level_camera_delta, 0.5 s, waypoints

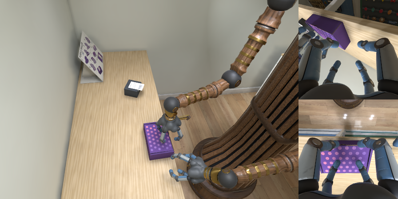R 166 992 634, 7 100 1, -57 5 -82, 82, tips 0 -51 179, 51 0 179, 0 51 179, -52 -1 180. L 201 1002 445, -67 57 47, 44 82 -37, 83, tips 0 51 179, 51 0 179, 0 -51 179, -51 0 179. Base. Camera 1107, 3 73 68, 100 -5 0

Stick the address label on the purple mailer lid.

R500496500500500501501t500500500i500500500m501500501r501501499 L500501500500500500501t500499500i501501500m500500500r500500500 B500501500
